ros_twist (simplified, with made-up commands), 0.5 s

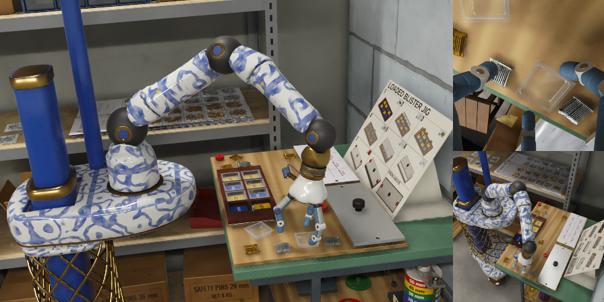R 467 -280 52, -20 2 -98, 98 -9 -20, 78, tips 0 -46 147, 40 24 146, -41 24 147. Base. Camera 195 -1430 766, 8 92 -39, 99 -12 -6

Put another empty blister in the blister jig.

twist: {linear: {x: 0.000, y: 0.000, z: -0.027}, angular: {x: 0.00, y: 0.00, z: 0.02}}
gripper: {position: 0.067}
thumb: {thumb_x: 0.000, thumb_y: 0.010, thumb_z: 0.000}
index: {index_x: -0.009, index_y: -0.006, index_z: 0.000}
middle: {middle_x: 0.008, middle_y: -0.006, middle_z: 0.000}
cmd_vel: {linear: {x: 0.000, y: 0.000}, angular: {z: 0.000}}
